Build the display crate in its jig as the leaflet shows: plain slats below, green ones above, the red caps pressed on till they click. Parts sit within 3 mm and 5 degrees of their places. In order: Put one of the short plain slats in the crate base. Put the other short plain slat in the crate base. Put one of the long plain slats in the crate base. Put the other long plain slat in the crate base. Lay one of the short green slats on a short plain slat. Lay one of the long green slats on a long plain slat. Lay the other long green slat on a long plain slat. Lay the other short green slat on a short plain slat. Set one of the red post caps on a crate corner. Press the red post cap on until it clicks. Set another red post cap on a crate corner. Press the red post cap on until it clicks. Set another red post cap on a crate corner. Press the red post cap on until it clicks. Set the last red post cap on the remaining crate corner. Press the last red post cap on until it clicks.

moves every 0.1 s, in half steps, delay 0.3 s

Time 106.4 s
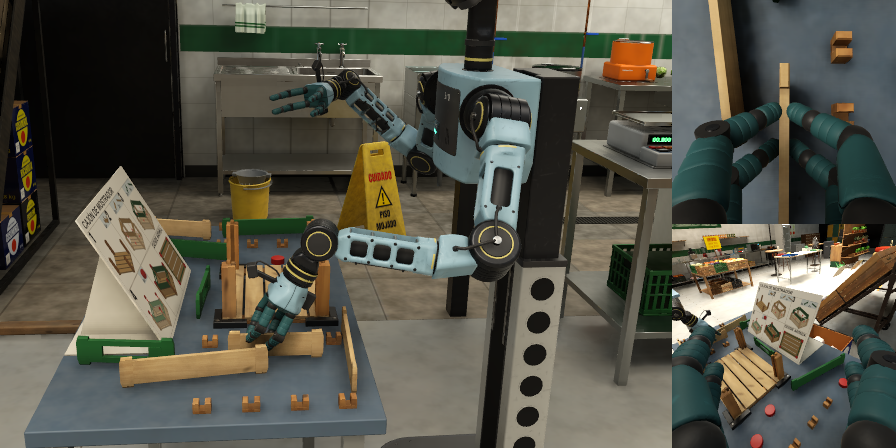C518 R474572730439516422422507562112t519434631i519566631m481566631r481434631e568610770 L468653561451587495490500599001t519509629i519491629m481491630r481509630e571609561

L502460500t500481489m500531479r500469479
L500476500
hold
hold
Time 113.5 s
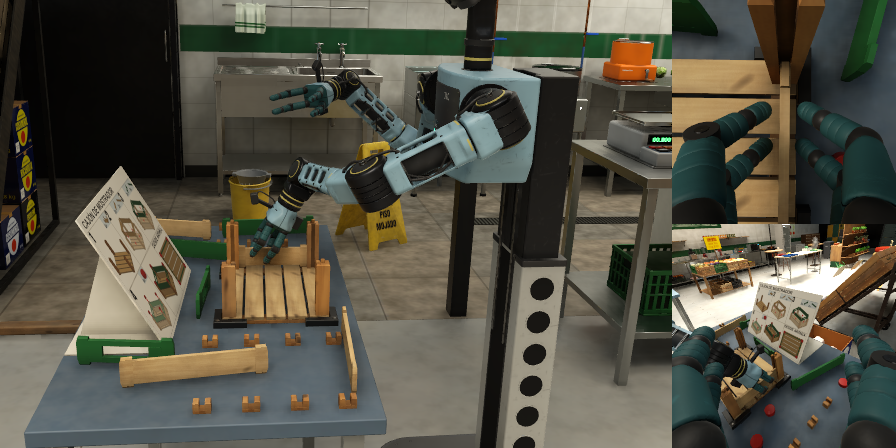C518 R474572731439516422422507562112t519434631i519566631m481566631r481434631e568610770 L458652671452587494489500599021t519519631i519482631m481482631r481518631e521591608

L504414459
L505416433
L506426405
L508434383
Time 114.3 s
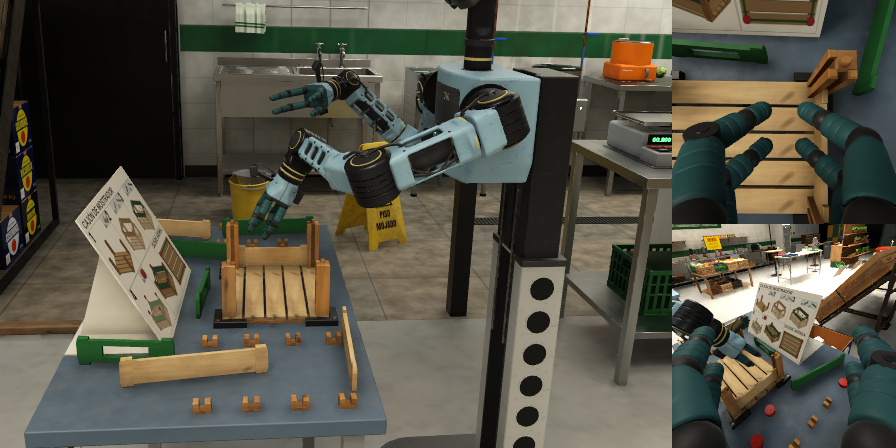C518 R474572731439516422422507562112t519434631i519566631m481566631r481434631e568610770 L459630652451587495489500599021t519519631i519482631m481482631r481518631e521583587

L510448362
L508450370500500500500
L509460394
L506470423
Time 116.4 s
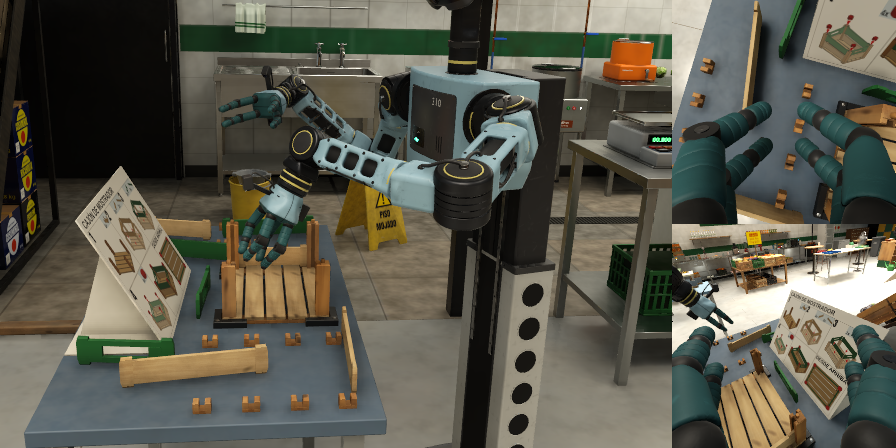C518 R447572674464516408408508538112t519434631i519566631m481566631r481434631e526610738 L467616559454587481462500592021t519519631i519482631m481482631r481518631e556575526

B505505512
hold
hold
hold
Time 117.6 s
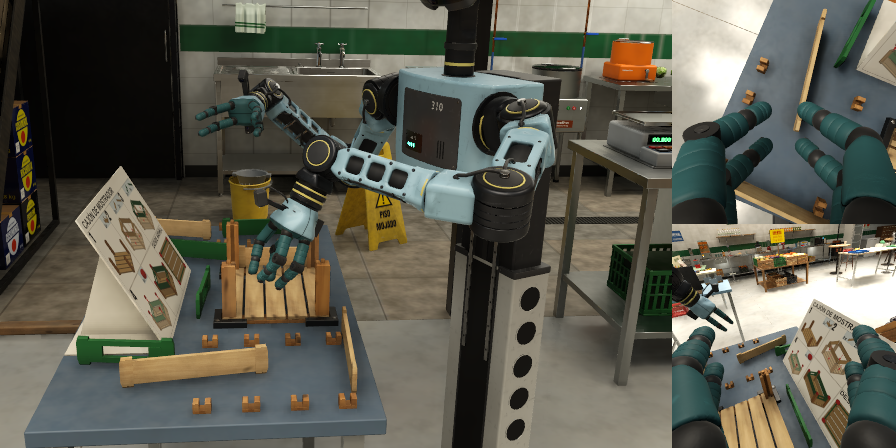C518 R442572655472516405405507529112t519434631i519566631m481566631r481434631e515610726 L473616543456587477454500589021t519519631i519482631m481482631r481518631e563575518

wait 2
R497506508502504498500t500512500i500488500m500488500r500512500
R490516519506510497500
R478532541511520493500t500511500i500489500m500489500r500511500
R468548558515528490500t500510499i500490499m500490499r500510499
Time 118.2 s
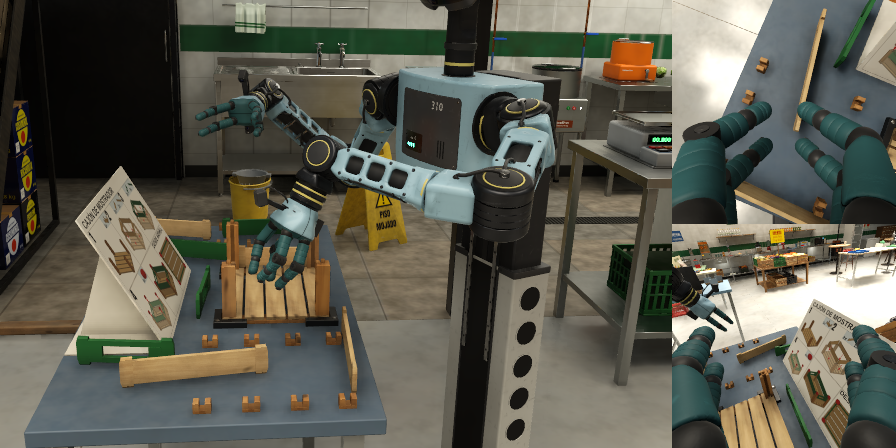C518 R442572655472516405405508529112t519436631i519564631m481564631r481436631e515610726 L473616543456587477454500589021t519519631i519482631m481482631r481518631e563575518

R457558573519534488500t500511500i500490500m500490500r500510500
R452566579523538486500t500511500i500489500m500489500r500511500
R450570584525542485500t500512500i500489500m500489500r500511500
R451570586524542483500t500512500i500489500m500489500r500511500
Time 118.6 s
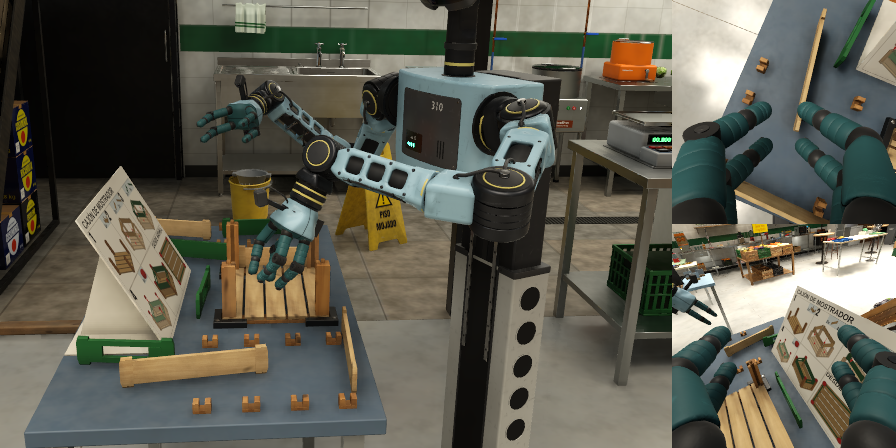C518 R437579663461525411410509542082t519452631i519550631m481550631r481450631e519610728 L473616543456587477454500589021t519519631i519482631m481482631r481518631e563575518

R449570586525542485500t500511500i500489500m500489500r500511500
R449570586525542485500t500512500i500489500m500489500r500511500
R449570586525544485500t500512500i500488500m500488500r500512500
R448570584524544483500t500512500i500488500m500488500r500512500
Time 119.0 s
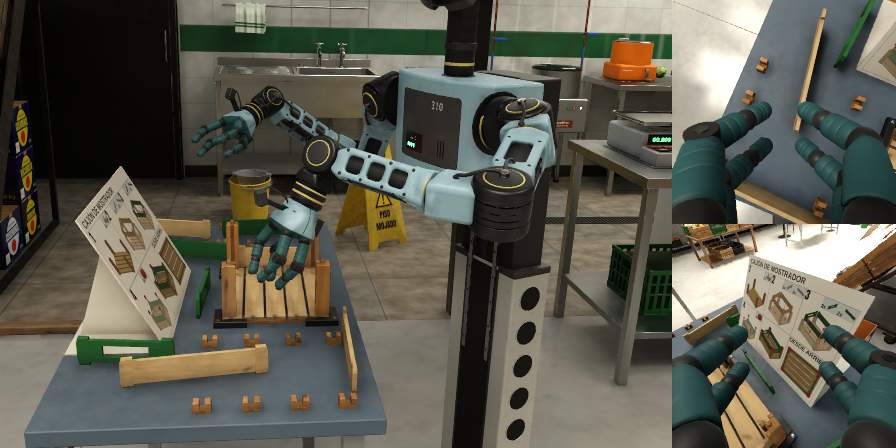C518 R428591677445539426423510562056t519466631i519538631m481538631r481462631e523608731 L473616543456587477454500589021t519519631i519482631m481482631r481518631e563575518

R448570584522544482500t500506500i500487500m500487500r500513500
R446570584520542480500t500505500i500494500m500494500r500506500
R446572584516542478500i500494500m500494500r500506500
R446570584514542476500t500507498i500492497m500492497r500508497
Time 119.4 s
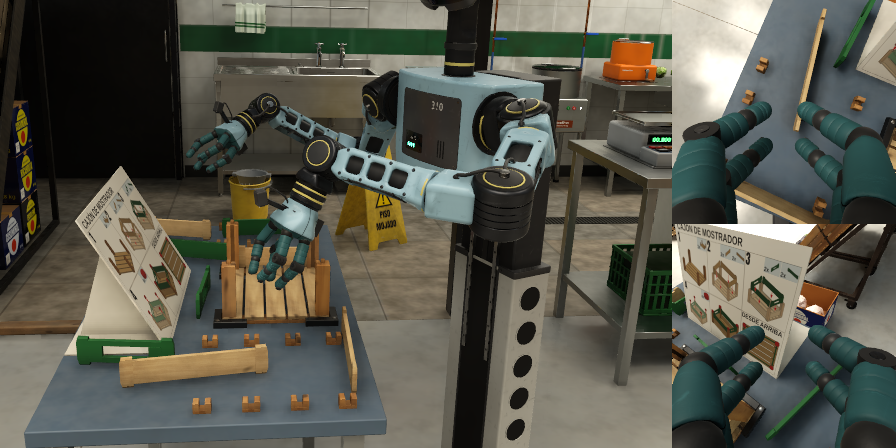C518 R418603691434553446440507580030t519479631i519525632m481525632r481475632e523605734 L473616543456587477454500589021t519519631i519482631m481482631r481518631e563575518

R447572586511544475500t500501499i500498499m500498499r500502499
R446570584511544475500i500499500m500499500r500501500
R447570586511544475500t500498501e446480500
R446568584509542475500t500499501
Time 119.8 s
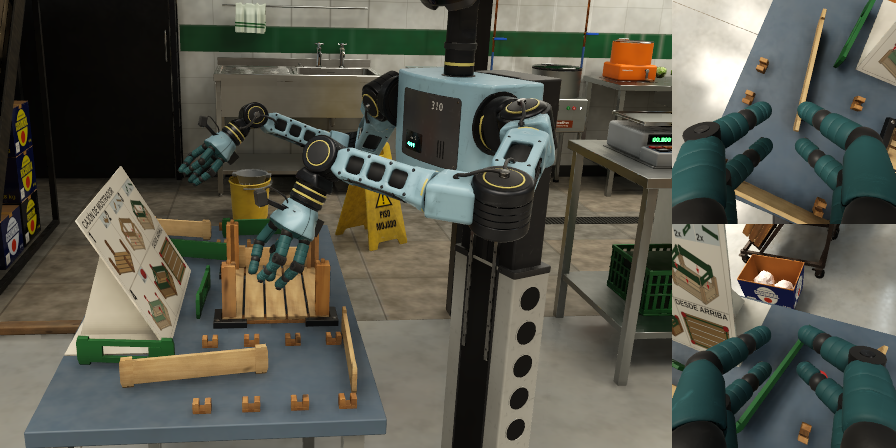C518 R409616705432565466461507592017t519484630i519517630m481517630r481483630e518602736 L473616543456587477454500589021t519519631i519482631m481482631r481518631e563575518

R446570584509542473500
R446570584509542473500
R446566584509542475500
R450560580510540477500e419474472
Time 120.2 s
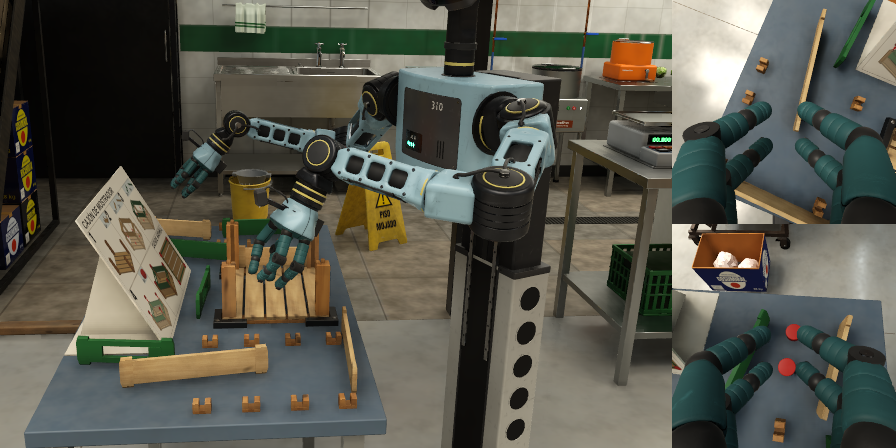C518 R399628719437577485484506598021t519482631i519519631m481519631r481481631e509598735 L473616543456587477454500589021t519519631i519482631m481482631r481518631e563575518

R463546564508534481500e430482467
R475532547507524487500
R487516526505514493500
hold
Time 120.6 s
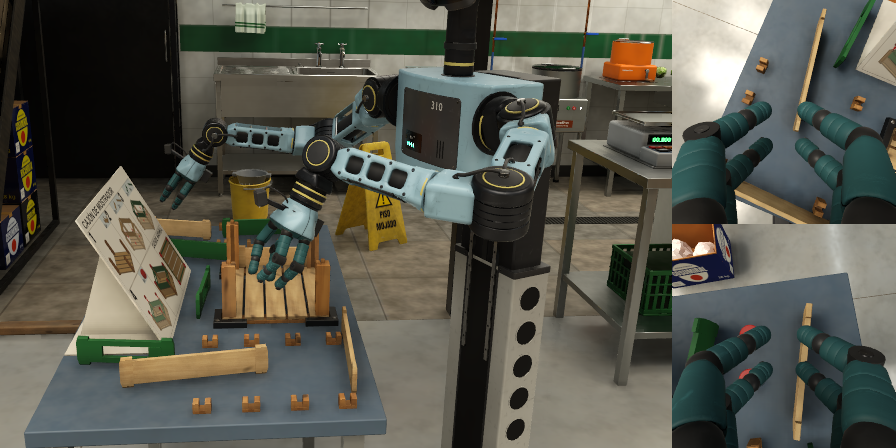C518 R391639732447585501506503600021t519482631i519519631m481519631r481481631e497594732 L473616543456587477454500589021t519519631i519482631m481482631r481518631e564575518

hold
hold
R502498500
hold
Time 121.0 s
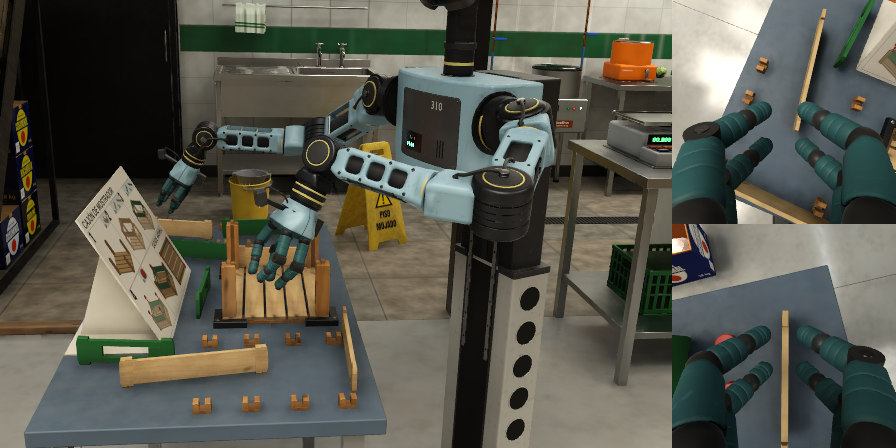C518 R389641736450587506512500599021t519482631i519519631m481519631r481481631e493593729 L473616543456587477454500589021t519519631i519482631m481482631r481518631e564575518

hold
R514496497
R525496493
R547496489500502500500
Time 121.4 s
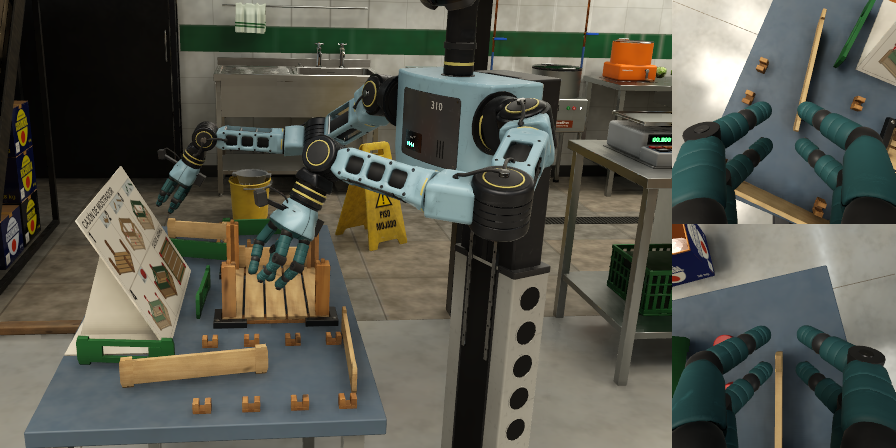C518 R389642736450587506512500599021t519482631i519519631m481519631r481481631e493593729 L473616543456587477454500589021t519519631i519482631m481482631r481518631e564575518

R563496483
R563496483
R553496486
hold
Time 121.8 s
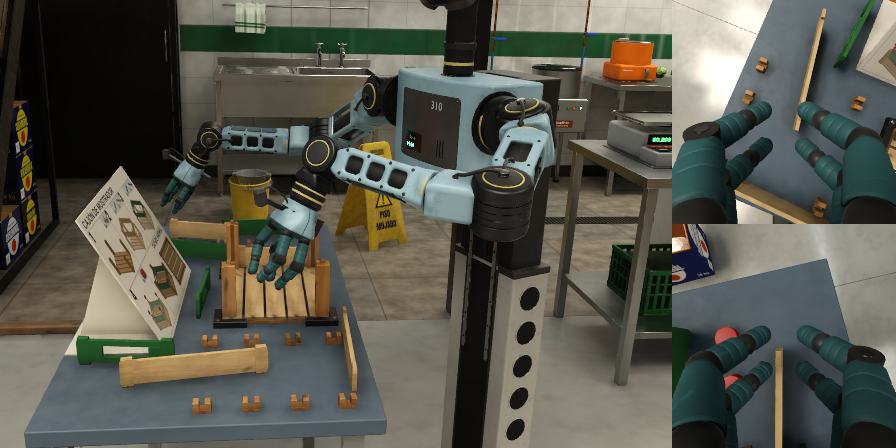C518 R394641735450586506513500599021t519482631i519519631m481519631r481481631e499594733 L473616543456587477454500589021t519519631i519482631m481482631r481518631e564575518

R518498496
hold
R504498498
hold
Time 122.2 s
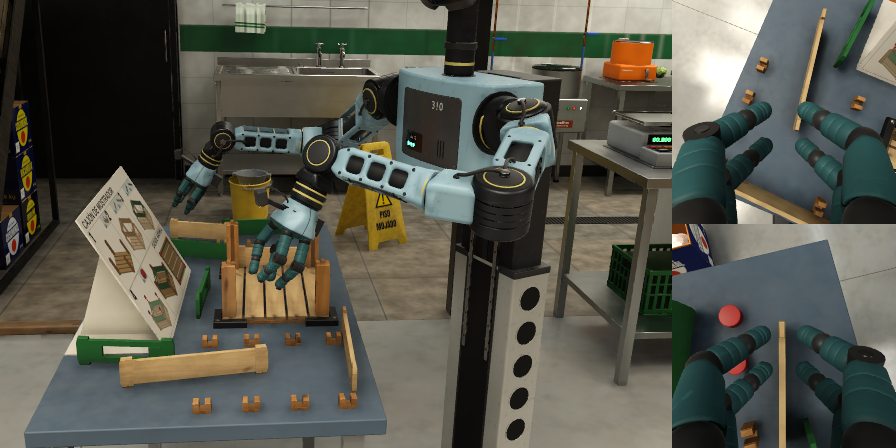C518 R401641733450586507513500599021t519482631i519519631m481519631r481481631e505595736 L473616543456587477454500589021t519519631i519482631m481482631r481518631e564575518

hold
R518498496
R527498491
R527498493
R517498494502502500500
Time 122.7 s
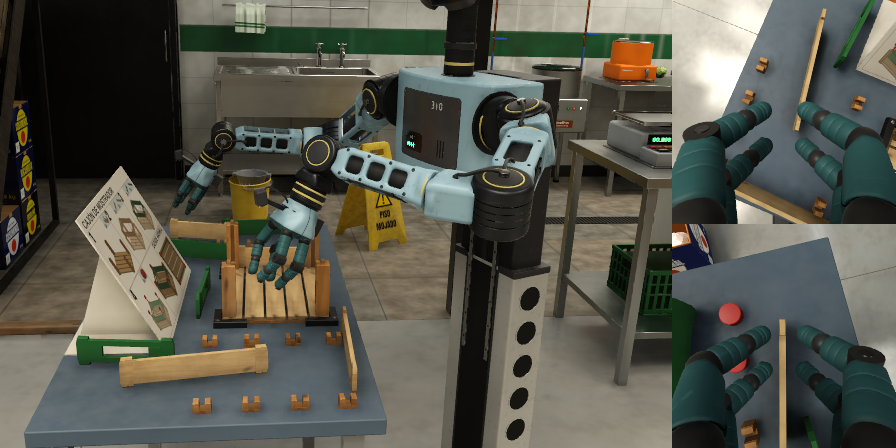C518 R401641733450586506513500599021t519482631i519519631m481519631r481481631e505595736 L473616543456587477454500589021t519519631i519482631m481482631r481518631e564575518

hold
hold
R502498500
hold
